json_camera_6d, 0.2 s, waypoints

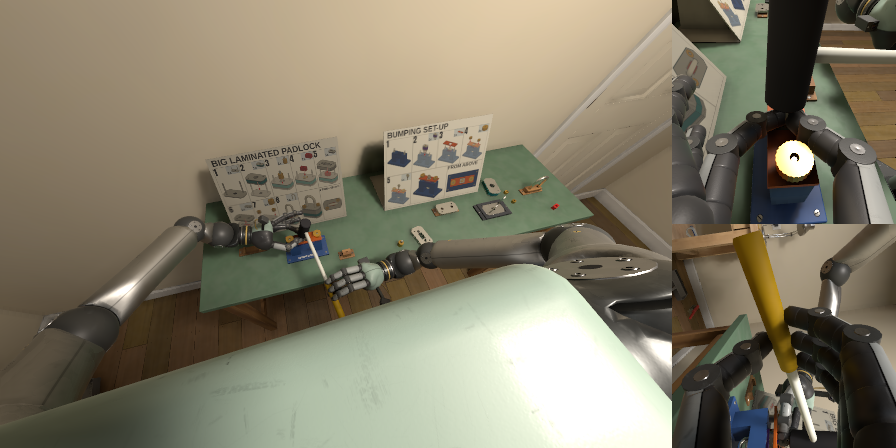R -6 184 621, -92 29 -24, 4 -57 -82, 12, tips 0 -18 145, 23 8 145, 0 12 145, -23 17 147. L -120 40 734, 94 3 34, 14 86 -49, 0, tips 0 10 144, 23 -77 145, 0 -4 145, -23 -78 145. Base. Head -16 58. Camera 1600, 0 -52 -85
{"right": {"position": [-0.006, 0.184, 0.621], "rotation": [0.380, 0.767, -0.517, 0.035, -0.570, -0.821], "gripper": 0.012, "thumb": [0.000, -0.018, 0.145], "index": [0.023, 0.008, 0.145], "middle": [0.000, 0.012, 0.145], "ring": [-0.023, 0.017, 0.147]}, "left": {"position": [-0.120, 0.040, 0.734], "rotation": [0.305, -0.505, -0.807, 0.144, 0.862, -0.486], "gripper": 0.000, "thumb": [0.000, 0.010, 0.144], "index": [0.023, -0.077, 0.145], "middle": [0.000, -0.004, 0.145], "ring": [-0.023, -0.078, 0.145]}, "base": [0.000, 0.000, 0.000], "head": [-0.286, 1.021]}

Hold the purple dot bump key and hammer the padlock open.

{"right": {"position": [0.004, 0.151, 0.551], "rotation": [0.343, 0.878, -0.333, 0.096, -0.385, -0.918], "gripper": 0.000, "thumb": [0.000, 0.004, 0.135], "index": [0.023, 0.003, 0.142], "middle": [0.000, 0.001, 0.141], "ring": [-0.023, 0.000, 0.140]}, "left": {"position": [-0.121, 0.037, 0.735], "rotation": [0.306, -0.503, -0.808, 0.147, 0.864, -0.482], "gripper": 0.000, "thumb": [0.000, -0.012, 0.132], "index": [0.023, -0.077, 0.145], "middle": [0.000, 0.023, 0.128], "ring": [-0.023, -0.077, 0.145]}, "base": [0.000, 0.000, 0.000], "head": [-0.284, 1.019]}
